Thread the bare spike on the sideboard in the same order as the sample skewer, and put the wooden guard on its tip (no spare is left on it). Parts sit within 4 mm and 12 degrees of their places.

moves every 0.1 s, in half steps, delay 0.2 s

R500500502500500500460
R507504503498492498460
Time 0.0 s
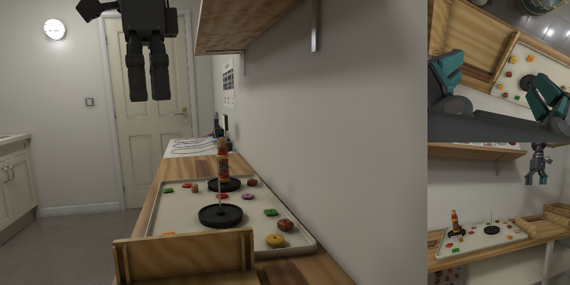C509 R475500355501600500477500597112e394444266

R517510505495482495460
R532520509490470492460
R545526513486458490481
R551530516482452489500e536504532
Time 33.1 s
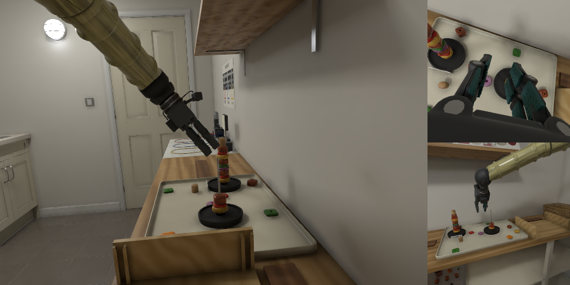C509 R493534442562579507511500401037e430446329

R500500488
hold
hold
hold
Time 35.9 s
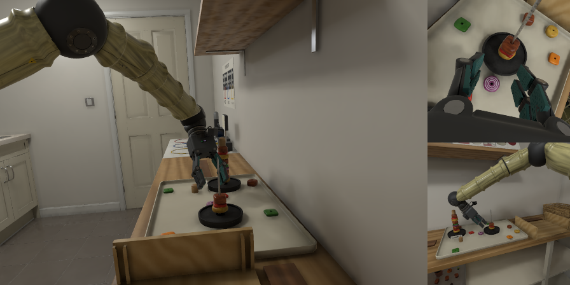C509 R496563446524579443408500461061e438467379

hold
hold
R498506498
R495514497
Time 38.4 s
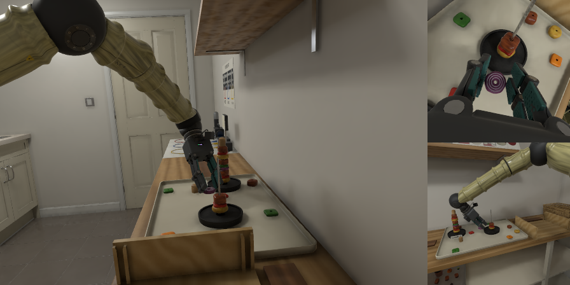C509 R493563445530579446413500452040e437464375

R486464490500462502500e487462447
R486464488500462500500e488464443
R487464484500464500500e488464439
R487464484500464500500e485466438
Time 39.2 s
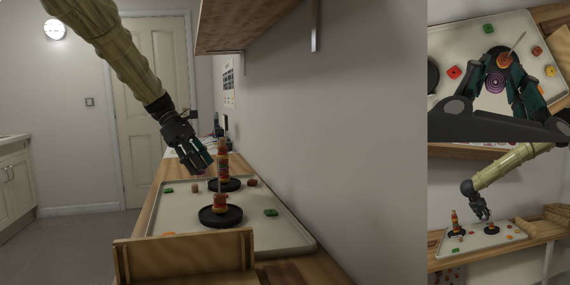C509 R487547439555578470453500412040e431446352

R500466478500462500500e488490421
R504468477500462500500e490494419
R510470474500462500500e490500417
R515468471500464500500e489504413
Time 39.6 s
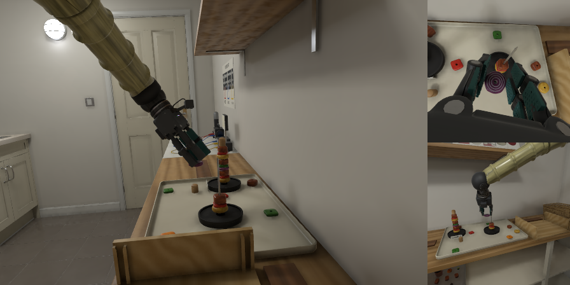C509 R487539435560579487479500402040e428443336

R519468468502470502500
R522470466502480502500
R518480475500488500500
R508490488
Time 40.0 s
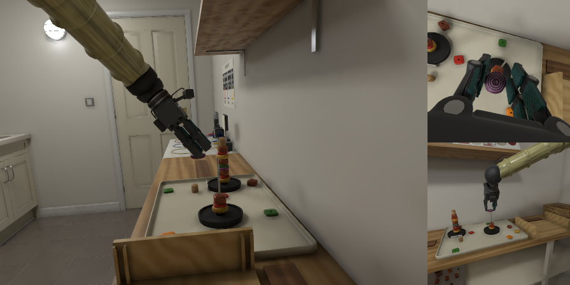C509 R490532428561579503505500400040e426443318

hold
hold
hold
R516500501
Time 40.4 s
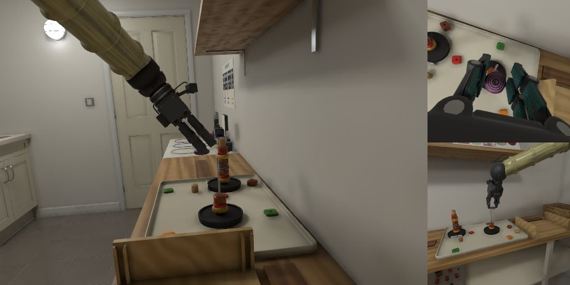C509 R492530425561579507511500401040e424444313

R533500504e511512506
R542504507e516516509
R539508505e514514510
R527506503e510510508
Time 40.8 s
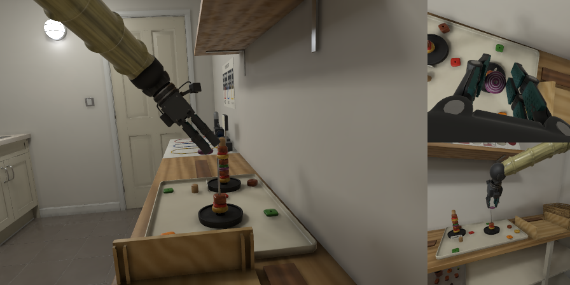C509 R495529425561579507510500401040e425445313

R513504504
R505506503
R502512500
R500516500
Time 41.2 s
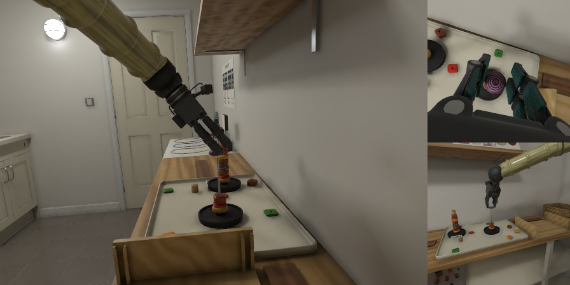C509 R502531426561579506510500401040e428447315

R498518500
R498528502
R498540500e513518504
R500554498e517524505
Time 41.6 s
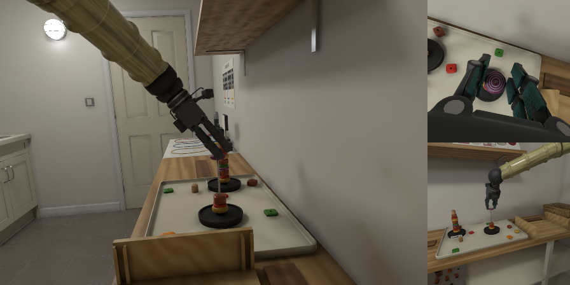C509 R502534426561579507511500401040e429448316

R500562498e520526509
R500564500e520526511
R500562500e520526511
R500556500e516524509
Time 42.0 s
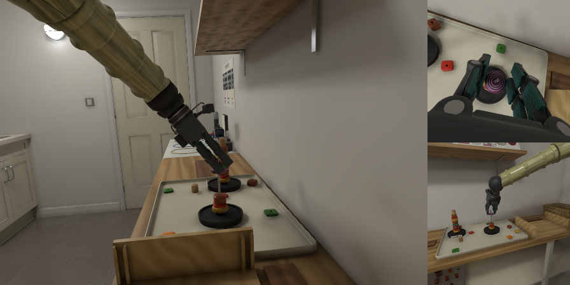C509 R502545426561579507511500401040e432452318

R498546500e514520508
R498530498
R500512500500500500515
hold
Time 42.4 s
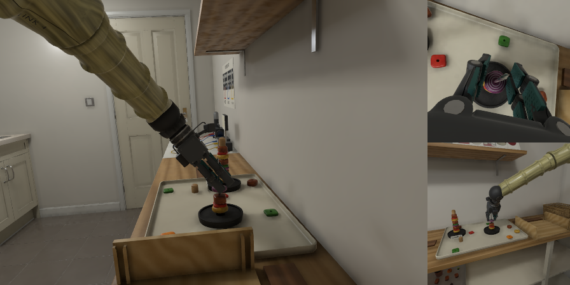C509 R502557426561579507510500401040e436458320

hold
hold
hold
hold
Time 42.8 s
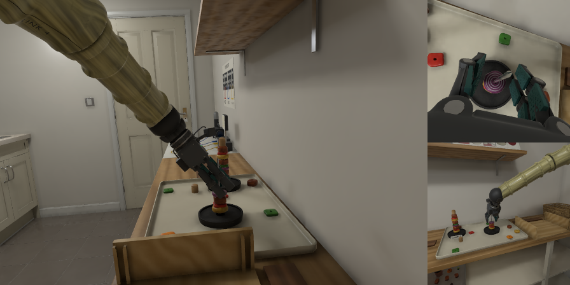C509 R502559426561579507510500401055e436458320

R475492498
R447484497e486482488
R423478503e482476491
R411482511e484472503
R409494528e490474526
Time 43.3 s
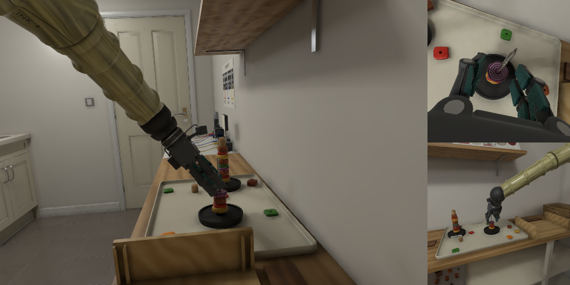C509 R495557426561579507510500401055e435456319

R413502547e496480549
R424510566498496500500e504488568
R436516578498494500500e510496580
R448520588500494500500e513504587
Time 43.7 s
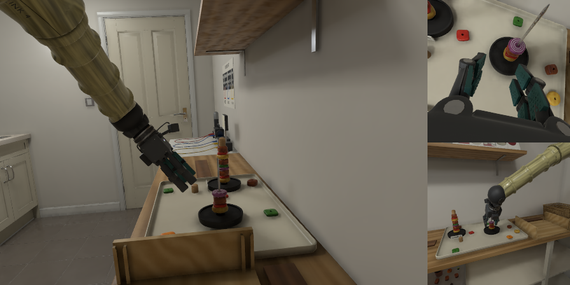C509 R475556433562579507511500401055e432451324

R459522592500492502500e511510589
R466520595500490502500e509512588
R468520595500492500500e507516588
R470524595502492500500e505520588
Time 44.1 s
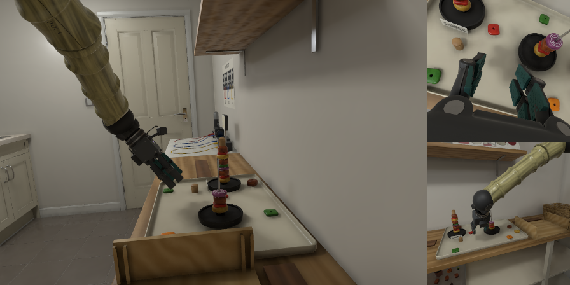C509 R465560453561579510516500401055e435451342

R472526594502492500500e504524584
R476530585500492500500e505528578
R480532572500494500500e504528568
R485536553502496500500e503528554
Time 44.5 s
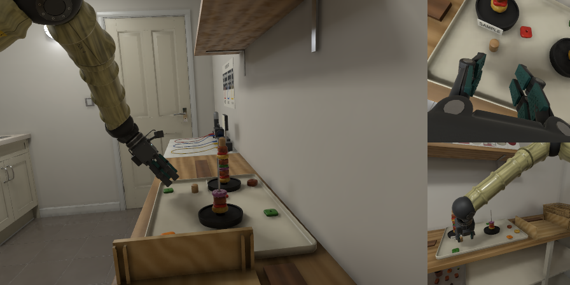C509 R459566473560579513522500402055e436455362

R490538534502496500500e504526538
R495534517e506522523
R499526506e506516513
Re505510503
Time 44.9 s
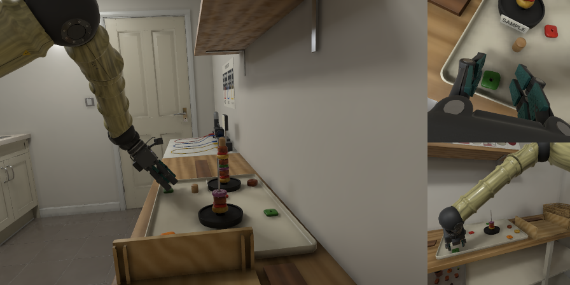C509 R456574484560579515525500403055e436461375

R500504500
hold
hold
R500500502
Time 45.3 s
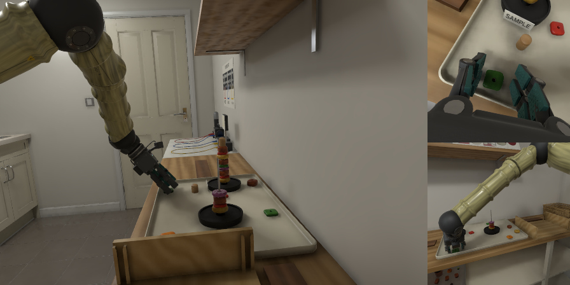C509 R456576484560579515525500403055e437464377

R501500504500500500478
R501500504
hold
hold
R500496500
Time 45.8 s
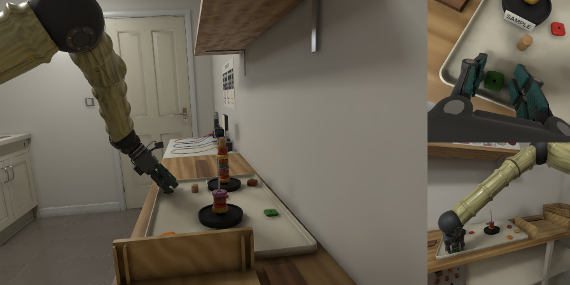C509 R456576485560579515525500403041e437464377

R503482495
R508464486
R517446469e496470452
R528438451e496466432
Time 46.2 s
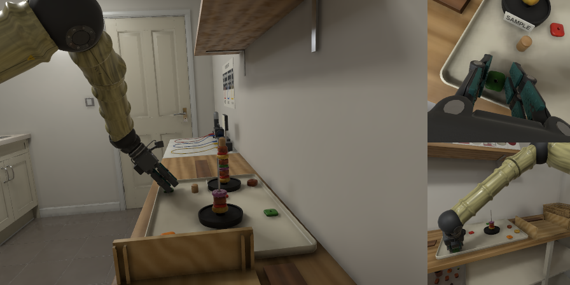C509 R456575484560579515525500403034e437463376

R538440437500502500500e497466421
R543442432500504500500e494468418
R543446430500506500500e492472418
R544448427500508500500e490474420
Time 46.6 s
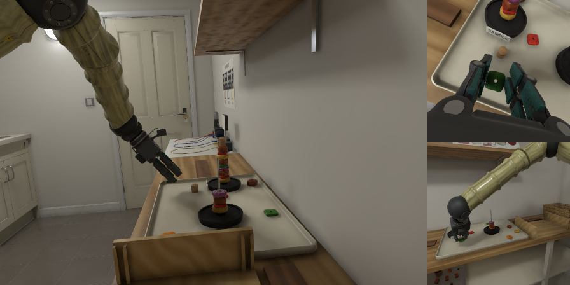C509 R462562474560579515524500403034e436456363

R546452425498508500500e489478423
R546452425498508500500e487480423
R544452425500508500500e485482423
R546450425500508500500e483484424
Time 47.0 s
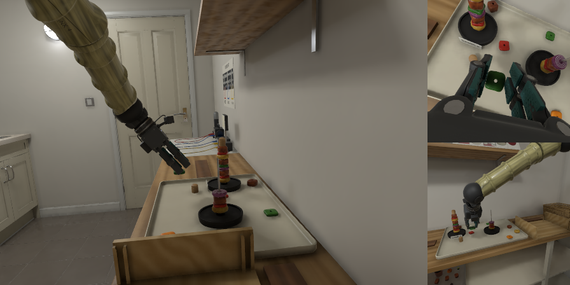C509 R472551459561579513520500402034e434450345

R546452425498508500500e481488426
R546452427498508500500e480488430
R545452429500506500500e480492430
R541454432500504500500e481494434
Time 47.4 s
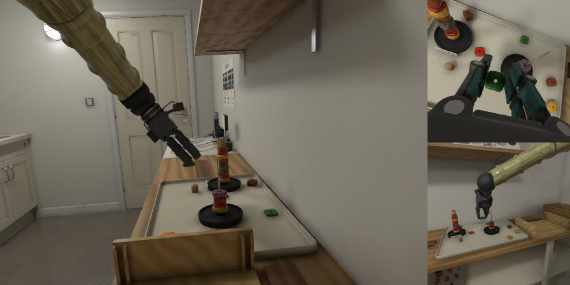C509 R482541442561579509514500401034e430447328

R533464444e485498448
R524476461e490500465
R513488482500502498500e495500483
hold
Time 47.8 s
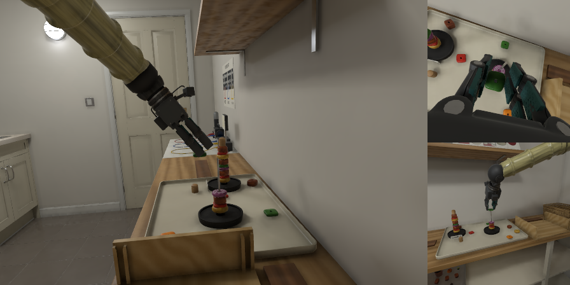C509 R490531427561579507511501401034e426446314

hold
hold
R514500502
R529500503
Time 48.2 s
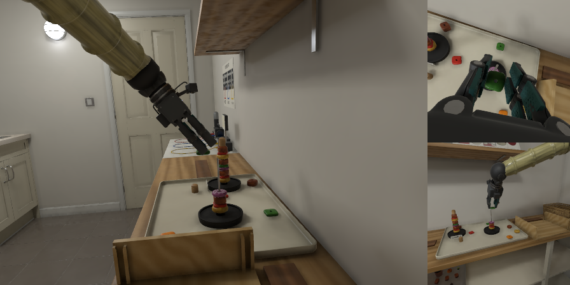C509 R492530425561579507511501401034e426446311

R538504506
R538506506e514514510
R527504503e511514506
R514506502500500500500
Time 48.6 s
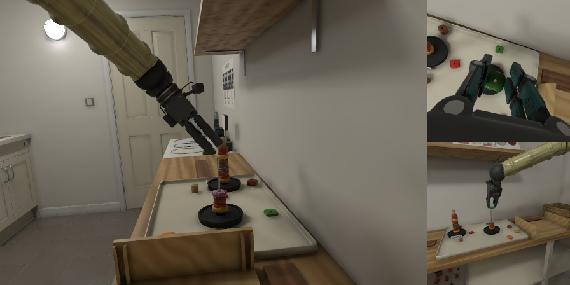C509 R497530425561579507510500401034e427447313

R504506501
R500510502
R500514500
R500518500
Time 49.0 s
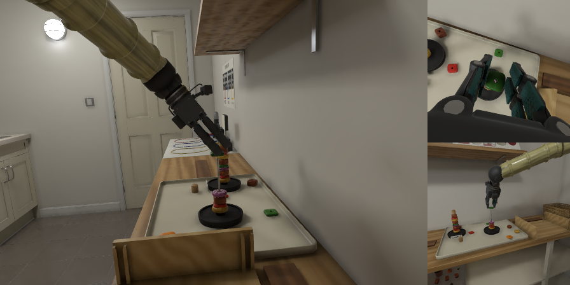C509 R501532426561579507510500401034e429449314

R498528500
R498538500e513516504
R500548500e517522505
R500556498e517524507
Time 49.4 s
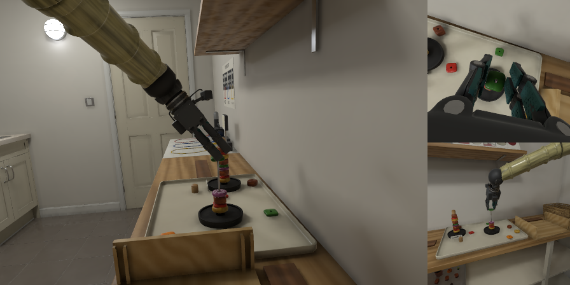C509 R501536426561579507510500401034e430450315

R500556500e516524509
R500558500e518524509
R500550500e516522509
R498540500
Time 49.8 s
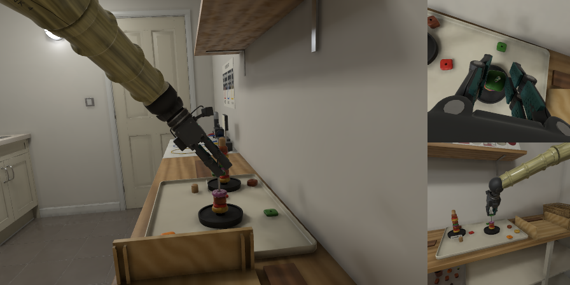C509 R501547426561579507510500401035e433455317

R498526500
R500512500500500500515
hold
hold
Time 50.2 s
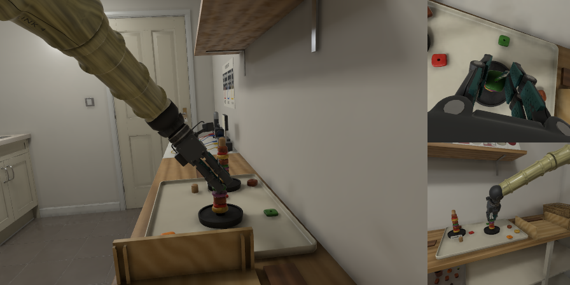C509 R501556426561579507511500401034e436458318

hold
hold
hold
R477492498
R452482494e487484482
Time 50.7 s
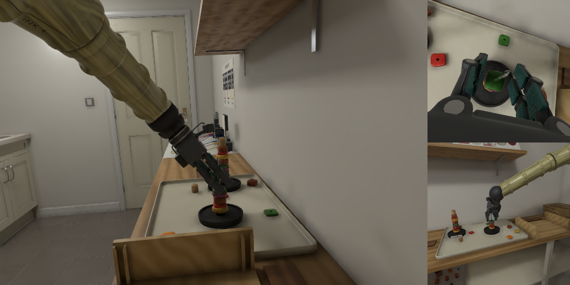C509 R501557426561579506510500401050e436458319

R429474488500494502500e478478469
R420476481499490508500e474478458
R436496460496486513500e477494437
R467518439497480517500e480516418
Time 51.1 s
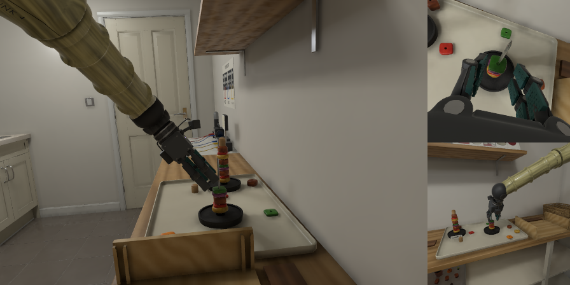C509 R490553424560579508513500401050e433455315

R508534428497478519500e487532415
R542536426495478519500e493542424
R559534431495478517500e497546438
R564532436494480515500e499546447
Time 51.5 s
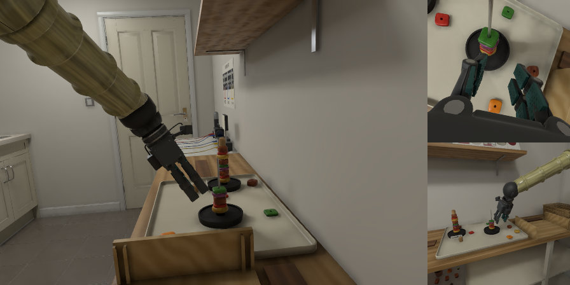C509 R486557411549586514527500404050e429457299

R564526436494482513500e501542459
R561524441494484511500e502538467
R549518453497490509500e502530477
R535514468e502520486
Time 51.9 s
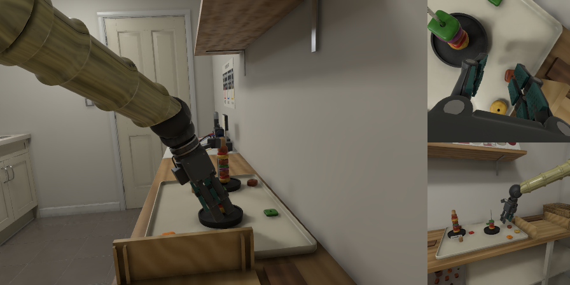C509 R500563397537592517541500409050e429467287

R517506483e501510494
Re500502498
R500498502
hold
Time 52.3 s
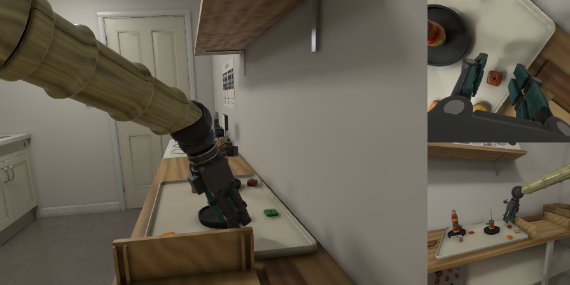C509 R506566390533593517544501410050e429472284

R500502500
R500516500498498500500
R500530500500496500500
R500540500500496500500
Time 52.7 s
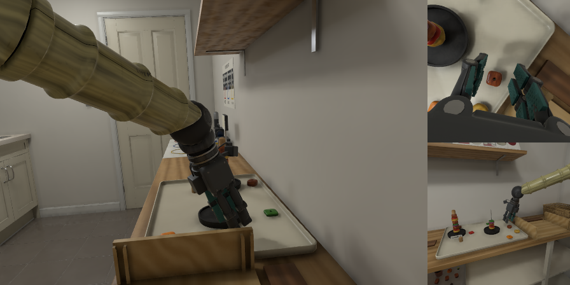C509 R506566390534593517544500410050e429472284

R500542500e511520502
R498530500
R498518500
hold
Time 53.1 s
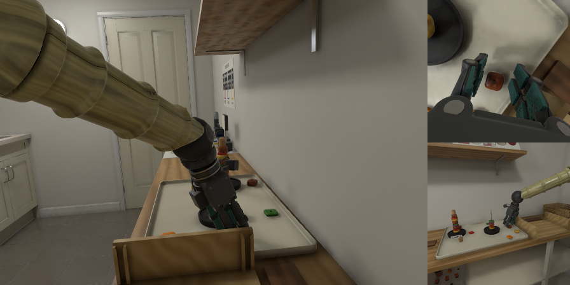C509 R507575390533593517546500411050e431475285

hold
R500500502
hold
R500500500500500500482
R500498500
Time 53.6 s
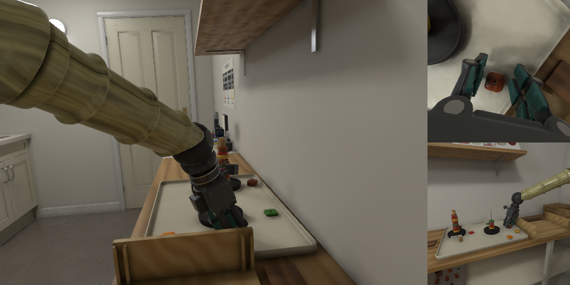C509 R506576390533593517546500411050e432476285

hold
R500498502500500500497
hold
R498500500
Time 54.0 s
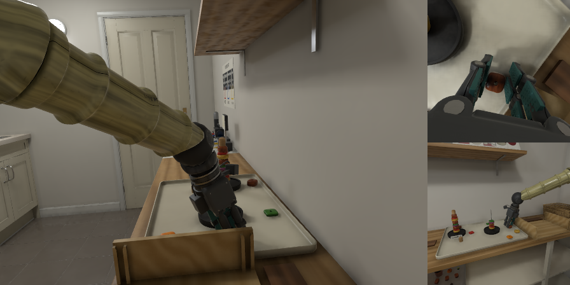C509 R507576390533593517546500411033e432476285

R498498500
R496480503
R492460510
R477442522500504500500e490472504
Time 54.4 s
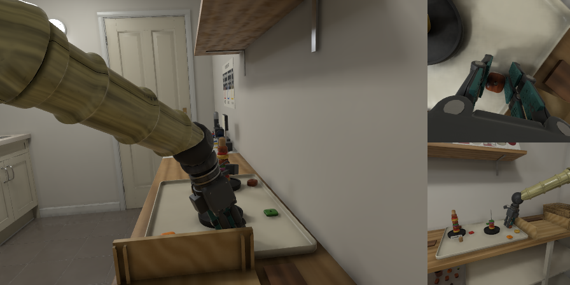C509 R506576390533593517546500411032e432476285

R466430536500508500500e490462512
R459426546498514500500e490452526
R456428550498520500500
R453430557500522500500
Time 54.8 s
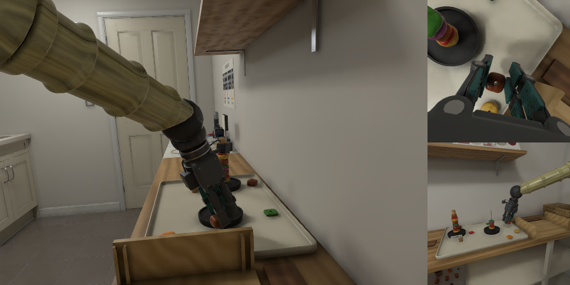C509 R501563396534593516542501409032e429470286

R455430558500522500500
R457430558498524500500e491446556
R462432559498524500500
R468432560500520500500
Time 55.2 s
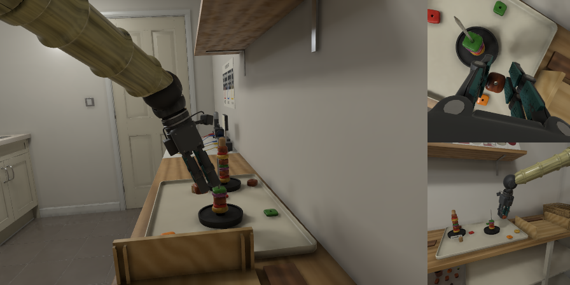C509 R491547408536593510526500404032e427457295

R472436560500518500500
R478448548500512500500e494468546
R486464535e499484529
R493484517
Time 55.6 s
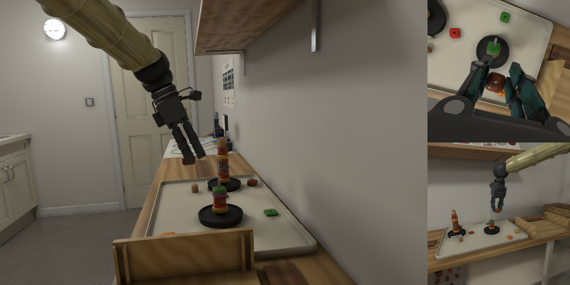C509 R484533421538592505512500401032e424446308

hold
hold
R500498500
R504498499
R521498503
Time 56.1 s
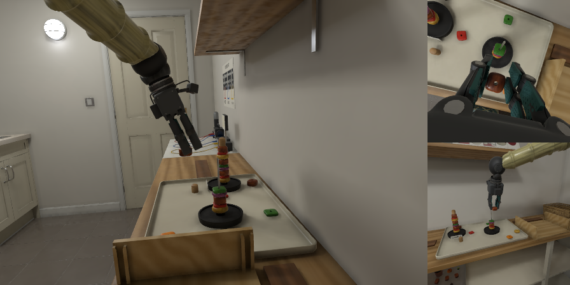C509 R483530424538593504511500401032e424444312

R539500505
R556502507e519518517
R564504507e523524518
R562504508500500500500e520520521
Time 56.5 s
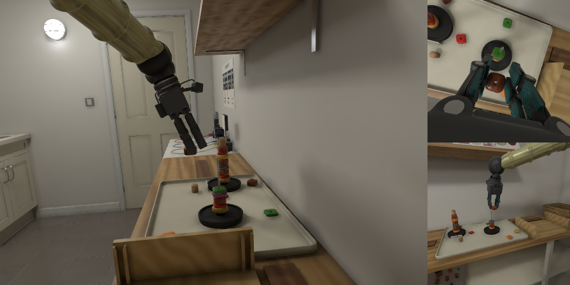C509 R487530424538593504511500401032e425444313

R552504507e518518519
R536504506
R523504502
R510506500
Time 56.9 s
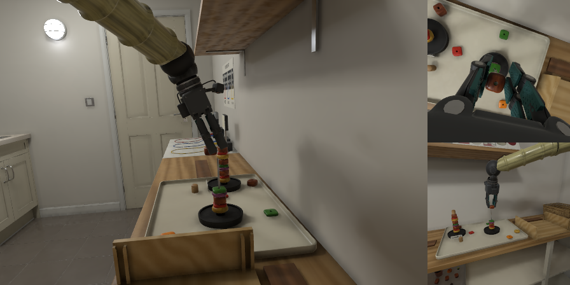C509 R500531426537593504511500401032e430449318

R504510501
R500514502
R498518500
R498532500
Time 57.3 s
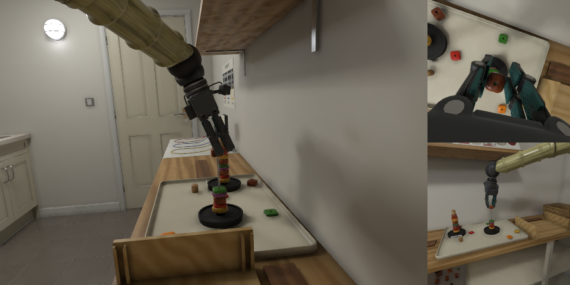C509 R504532426537593504511500401032e431450319

R498546500e513518504
R500560500e517524503
R500568500e517526507
R498564500e515522507
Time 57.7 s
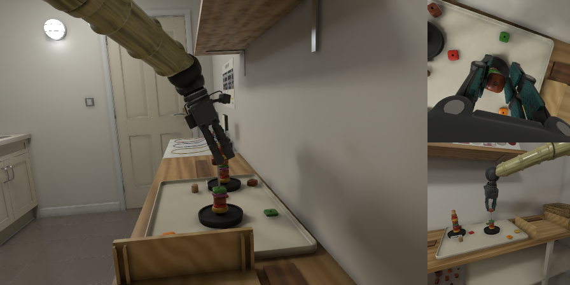C509 R504539426538593504511500401032e433453320

R498552500e513520506
R500530500
R498514500500500500515
R498504500
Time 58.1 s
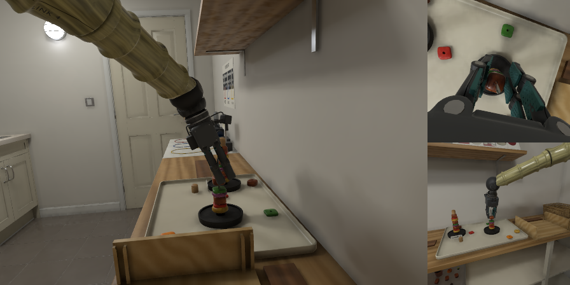C509 R504553426537593504511500401032e436458321

hold
R500500500
hold
hold
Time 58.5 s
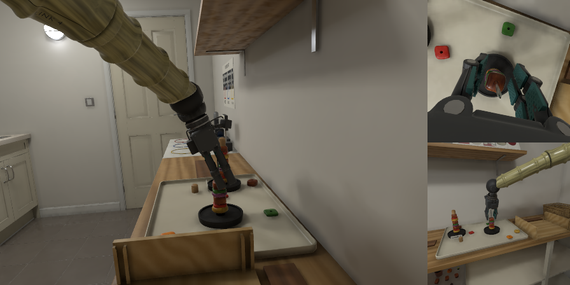C509 R504554426538593504511500401047e436458321

R477484498
R455470496500502500500
R434464493499512496500e472458489
R424472493499522492512e469454499
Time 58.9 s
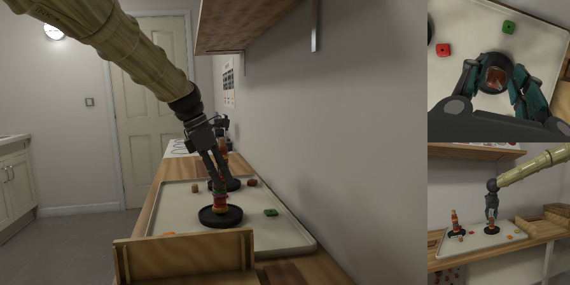C509 R501553426537593504511500401047e436457321

R433490489500528490500
R449504484500532490500
R462512478498534490500
R471518473496536490500
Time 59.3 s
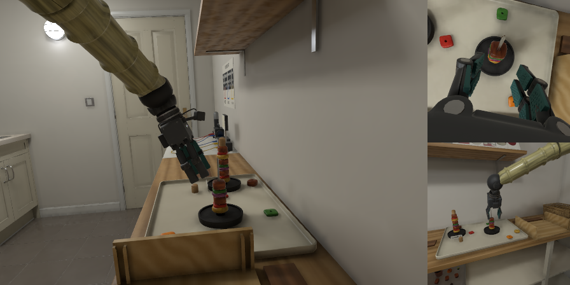C509 R486548424544590498494501400059e429448320

R478518469496536489500e491482530
R484518464494534489500e495488527
R491518461494534489500e497488527
R493516461494534491500e497490529
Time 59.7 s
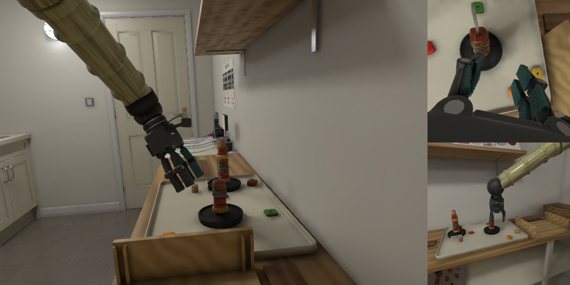C509 R480552417549586484468501405059e426442326

R496514462492534491500e497492531
R497512462492534489500e500494533
R501512461492534489500e501496532
R501512459490534492500e503500532
